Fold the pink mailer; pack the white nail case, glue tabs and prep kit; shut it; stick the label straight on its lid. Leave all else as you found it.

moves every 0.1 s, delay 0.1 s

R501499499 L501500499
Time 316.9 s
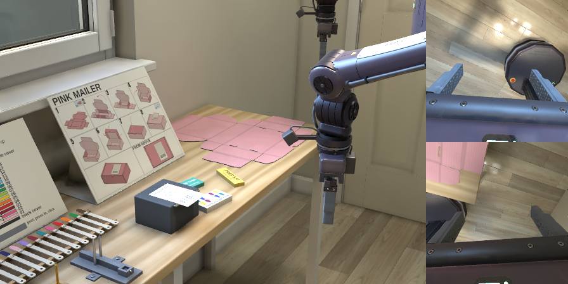C521 R598621773500600500518500598110e641503729 L561642526500600500518500598110e607542477

B502497497
B506489489
B512477479
B518466469
B522457461
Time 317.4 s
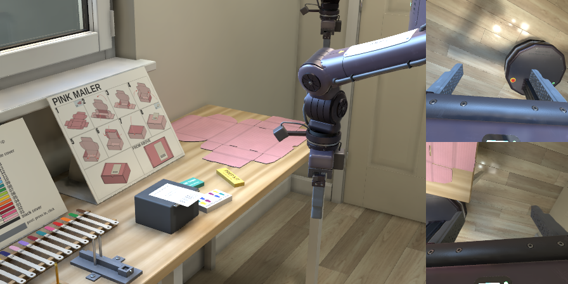C521 R604619781500600501523499597110e643503735 L555643536500600500523500597110e601542485

B525450455
B527446452
B527444450
B526445450
B525449452
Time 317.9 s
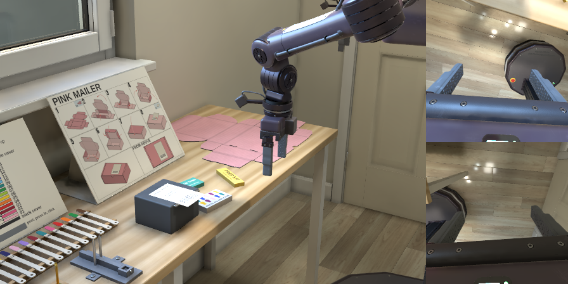C521 R630621821500600500540500592110e660503765 L538642588500600500540500592110e575542525

B523455458
B519463466
B514472474
B509483484
hold
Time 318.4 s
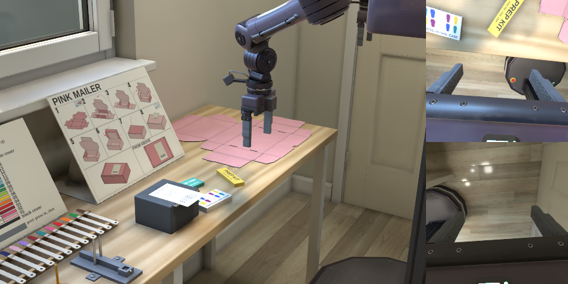C521 R654621845500600499552501585110e678503787 L531642627500600499552501586110e558541563

hold
hold
hold
hold
hold
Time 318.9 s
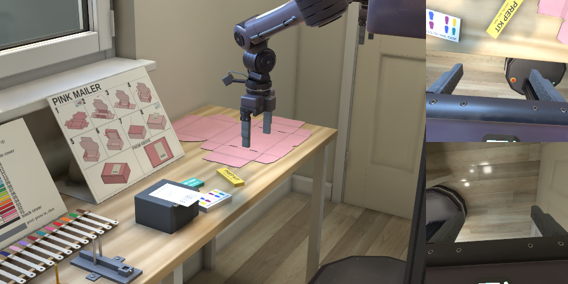C521 R654620844500600500552500585110e679503788 L531642627500600500552500585110e557542566

hold
hold
hold
hold
hold
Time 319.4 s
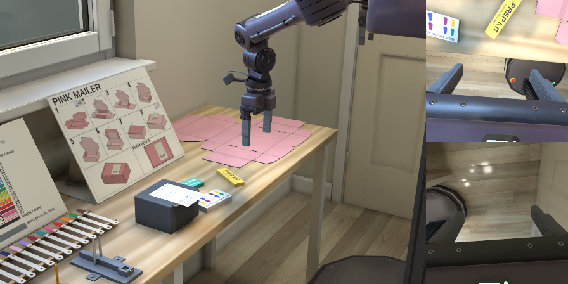C521 R655621845500600500552500585110e679503789 L531642628500600500552500585110e557542566

R502500499
R504502497499501500500
R506505493499501501500
R509507490499502502500
R510510487498503502500e514510499
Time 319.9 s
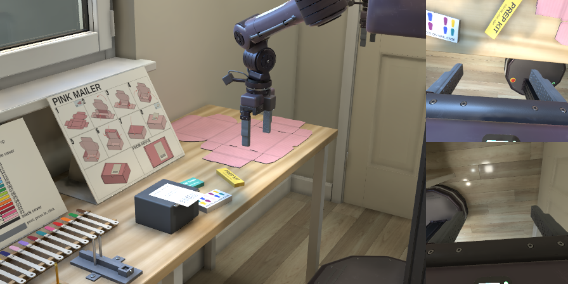C521 R656623843499600498553502585110e680504789 L531642628500600500552500585110e557542566

R510515483496503502500e515514500
R509519479495502503500e516516500
R507522474495502503500e517518499
R502526468494502503500e518521498
R497529463493500504500e516525499
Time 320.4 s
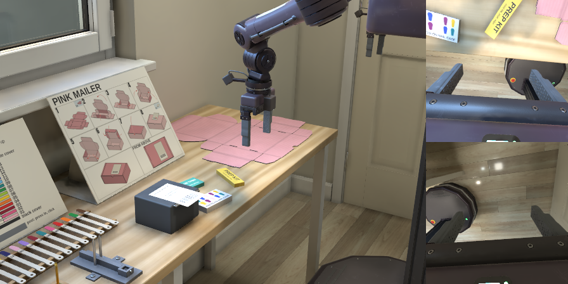C521 R661633832494599490557512581110e689511788 L531642628500600500552500585110e557542566

R491531458491499505500e515530499
R482532452490498506500e513534499
R474532448490496506500e509536500
R465530443490493507500e503539500
R458527439489491507500
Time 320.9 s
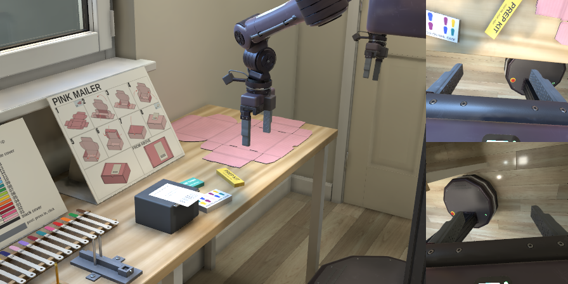C521 R652651807485595472551532580110e696527787 L531642628500600500552500585110e557542566

R451521437490488508500
R449516434491485508500e484537503
R447510436492483508500e477535504
R448505440494481507500e470532505
R454503444498479506500e466528505
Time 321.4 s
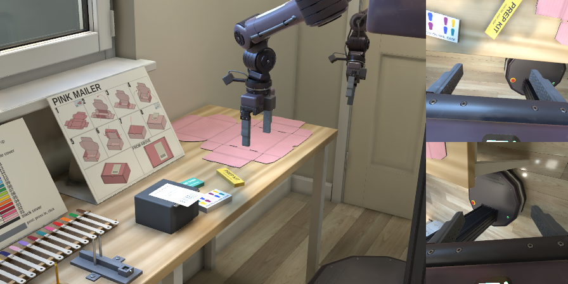C521 R624661772483586451522552583110e690548789 L531642628500600500552500585110e557542566

R459500451501477505500e462523504
R464498457504476504500e458518504
R468496465507475505500e456512504
R472495472508475505500e455506503
R475493478510475504500e454501502
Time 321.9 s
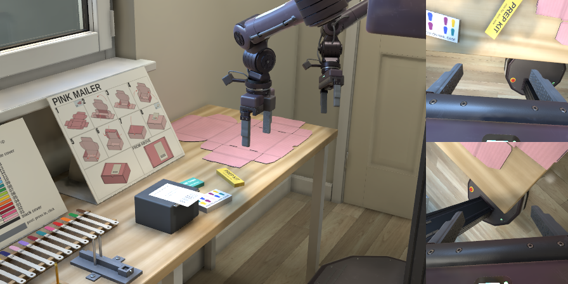C521 R603661748498588452478546586110e669559791 L531642628500600500552500585110e557542566

R478492484511475504500e455497500
R480491491512476504500e458493499
R482490496513478504500e460489498
R485490501513480503500e464488497
R487491505512482503500e468487496
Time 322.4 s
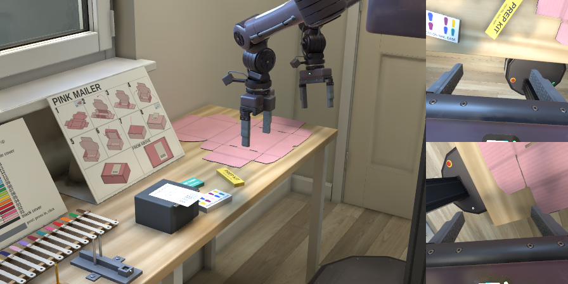C521 R591656742508596475438525574110e645557791 L531642627500600500552500585110e557542566

R488491506511484503500e472486496
R489491507510486502500e475485496
R491492508509488502500e479488495
R493493508508490502500e485491496
R496494506506493501500e488492497
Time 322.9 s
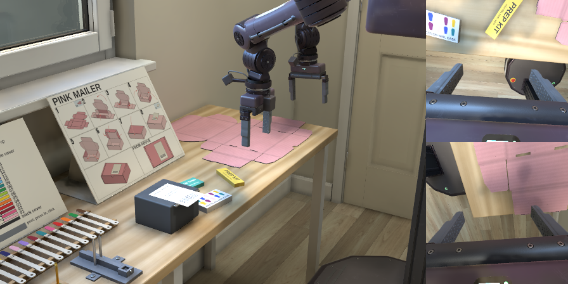C521 R584652745508600496419508557110e631549789 L531642627500600500552500585110e557542566

R498496504504496501500
R499498502
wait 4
R502499500
hold
hold
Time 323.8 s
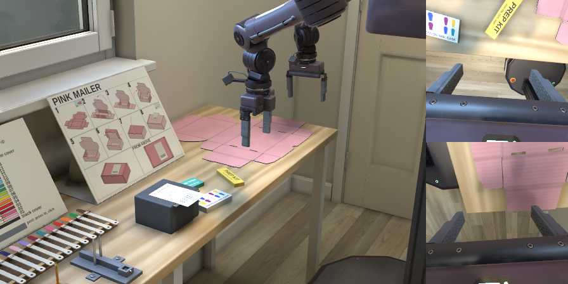C521 R583650747507600502416505553110e628547788 L531642627500600500552500585110e557542566

hold
R502505500500499500460 L488503526500500501460
R502511501500499500460 L475508551500500502460e479559538
R501513501500500499460 L470509562500500502460e470549552
R500512501500500500460 L469509562499501502500e466529558
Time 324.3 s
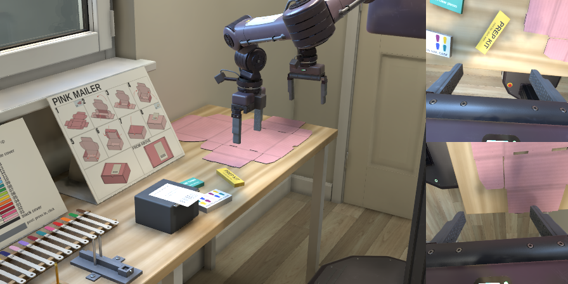C521 R583653747507600502415505553099e628548787 L524645641499600500552500585110e553555573

R502511501500500500460 L470508560499501502500e466513560
R503510500500500500460 L471508559500500503460e468500561
R502509499500500501460 L471508559500500503460e472493563
R501509500500500501460 L470508558500500503460e480496566
R501510500500500500466 L473511552500500503460e491503562
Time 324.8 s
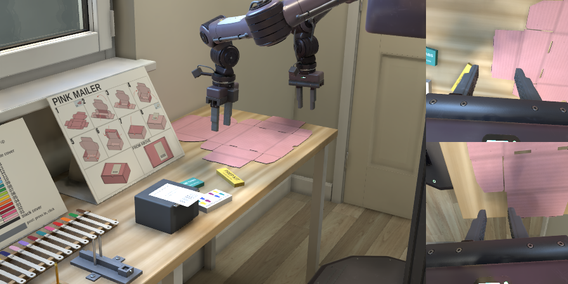C521 R583659747507600502415505553027e627551786 L506651674496600499553504585052e535561606

R501510500 L479518542500501502460e499507555
R501510500 L488529525501501501470
R501509499 L496536509501500501500
L501525500
R501500499 L502508499
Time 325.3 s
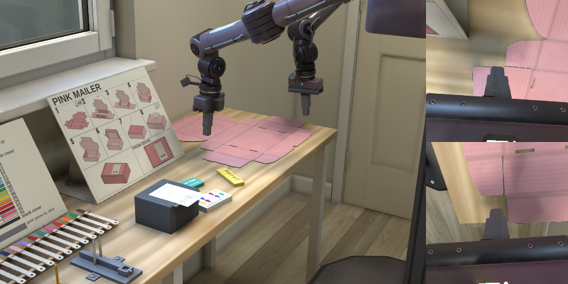C521 R583665747507600502415505553000e626554785 L497664690494600498553505585000e534565631

hold
hold
L502500499
hold
R500508500 L501508499
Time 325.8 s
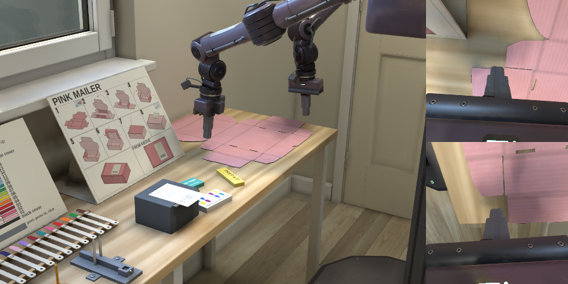C521 R583665747507600502415505553000e626554785 L498665690493600499553505585000e535566631

R500523500 L501523500
R501530500 L501530500
R501526501 L501525500
R501517500 L504515500
R503507498 L510506501
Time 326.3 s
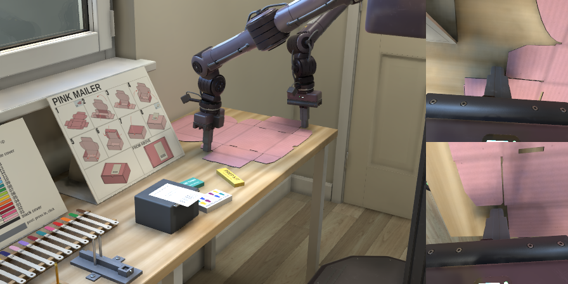C521 R583677748508600502415506553000e625560781 L497677690493600499553505585000e538570637

R507502497 L516502501
R515502497 L521502501500500499500
R524502498 L526502500
R531502499 L532502499
R533502499e513497508 L535502499
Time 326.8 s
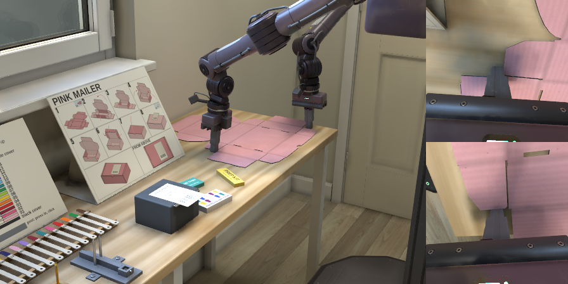C521 R588677747506600502415504553000e628561783 L504677691492600499552505585000e539572633

R532502499 L535502500e502504494
R530502500 L533502500
R530502500 L532502500
R528501501 L523502499
R521501503 L509501497
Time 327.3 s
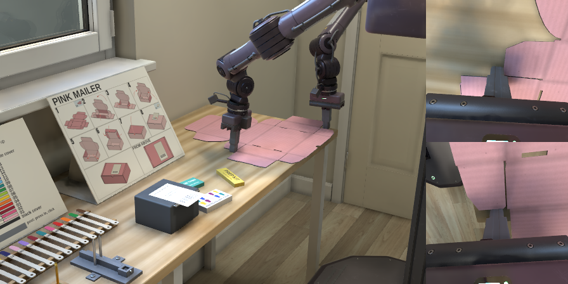C521 R603677747506600502415504553000e637559788 L519677691492600499552505585000e539574627

R515493501500500500500 L502493497500500499510
R512480496500500502500 L502480499500500500508
R506477485501500507500 L512477508501500501524
R504487472502501512500 L528488517503500502500
R503495464502501515500 L538498523504500503536
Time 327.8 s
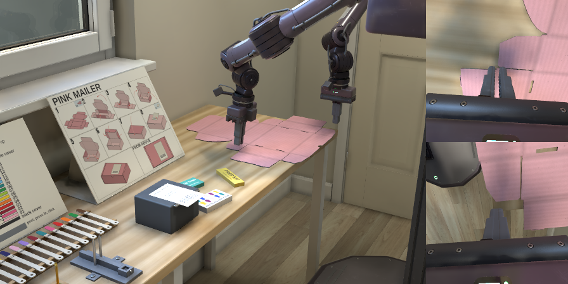C521 R609671743499600503415497553000e645556791 L524671694492600500553504585006e539573624

R502498463502501517500 L540501524503500503500e506508513
R502498465502501516500e513515496 L538500523503500502540
R502497467501501515500e510515495 L535500521503500502540
R502497469501501514500 L532502519503501502539
R502498474502501512500e473509491 L523504514503501502500
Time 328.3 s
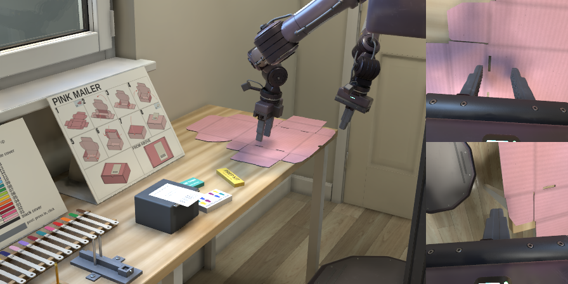C521 R611669724470595506421472554000e651563789 L544671706487599506553501585053e542577630

R501498479502501510500e462509487 L514507508
R499498480501500510500e475517484 L511509505
R497504482501500509500e496528482 L509510505501500501500
R493515486501501508500e506532480 L505511502
R491518490501501506500e507525483 L503510500
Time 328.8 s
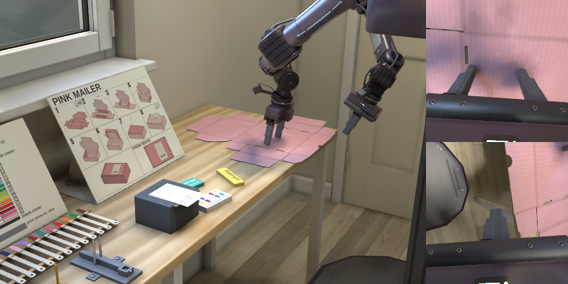C521 R610671713454589508427458554000e640572781 L551676711485598509553500585070e546581634

R494510495e504512491 L501507499
R497503499500500501500e502503498 L501507499500500499500
hold
hold
hold
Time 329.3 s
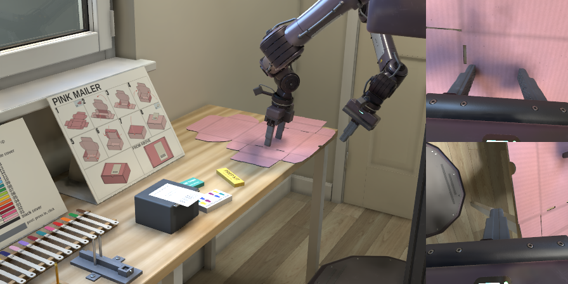C521 R608675711451587509430454554000e642579777 L551676711485598509553500585070e546581635

R493507501e509503501 L496507500500499500500
R486516504500499500500e517506500 L492507500500498500500
R484519506e519507498 L491507500
R484517506500499500500e515507497
R486512506
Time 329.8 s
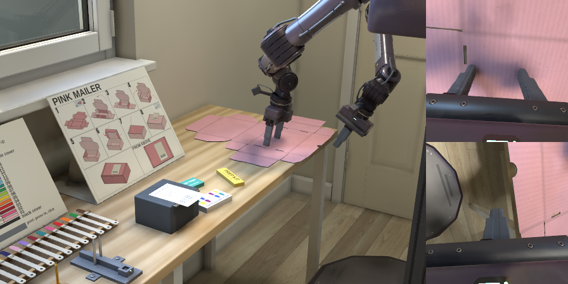C521 R603681713451586509429454554000e647581776 L550676712486599509552500585070e546581636

R488505505
R492497502500500501500
R496490501501500502500e505499502
R495485502502500503500e508499502
R493482504502501504500e505498502
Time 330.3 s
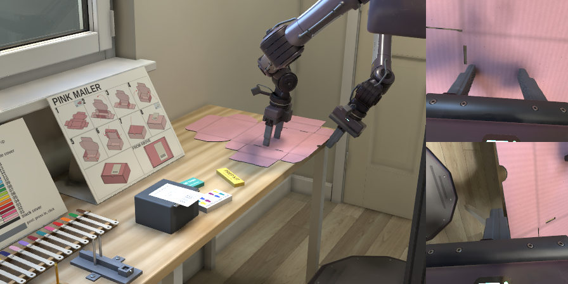C521 R598681715449585509430452553000e650582776 L550676712486599509552500585070e546581636

R489481506502501504500e504498503
R485480508502501504500e506497504
R484477510500500500500e512489510
R484477510497499495500
R483482509494499492500
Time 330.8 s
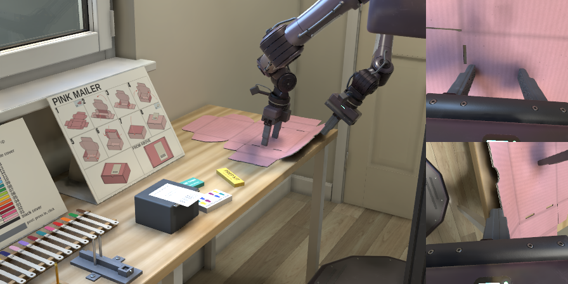C521 R593670719448585511431450552000e655579779 L549676712485598509551500586070e546581636

R482489508493498491500
R482493510494497490500
R482497512494497488500e498506496
R482501513493498487500e490511492
R482506513492498486500e479511491
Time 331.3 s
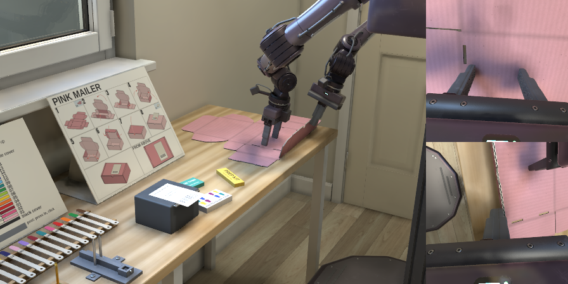C521 R584665724465594497420472553000e661576782 L549676712484598509551500586070e546581635

R483509512492497485500e471509491
R485511511493497486500
R489512508494498488500
R494510505496499492500
R498507503499500497500
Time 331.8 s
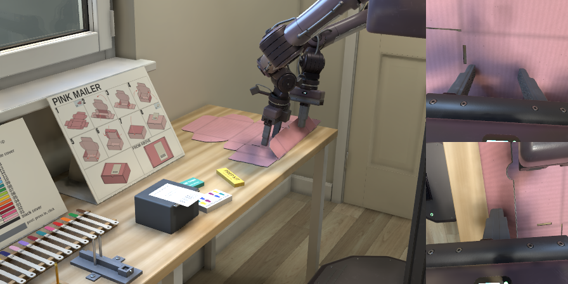C521 R576670729488598482414499551000e648580777 L549676712484598509551500586070e546581636

R503501500503501503500
R508494497505502507500
R513490493507503511500
R516490490509504514500
R518494488509504515500
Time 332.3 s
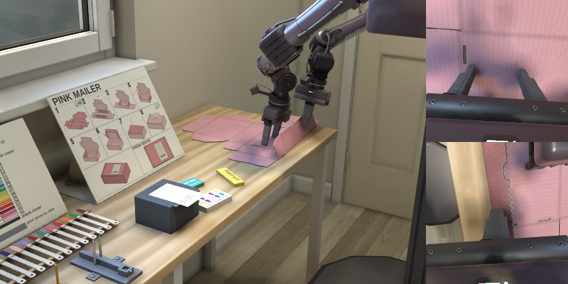C521 R580667727476597490416485552000e653579779 L549676712484598509551500586070e546581635

R518498489508504514515
R519501493507503513500
R521504497507503511500
R522506500506503510534
R527508504502501504500
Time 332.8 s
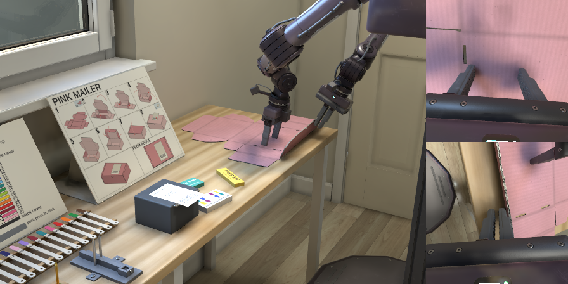C521 R591667723454589506427458554013e666576781 L549676712484598509551500586070e546581635

R530509508497499496523e514486508
R525508507493497491500e512483510
R519505505491496487508
R517504505490496485500
R517503506490496485509
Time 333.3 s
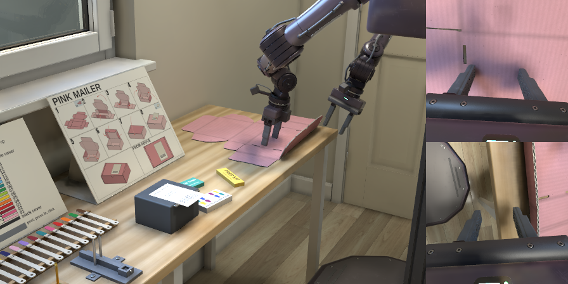C521 R604671727465594495420473554051e672570785 L549676712484598509551500586070e546581635

R517503505490496485500
R517503505490496485500
R511501503493498490500
hold
hold
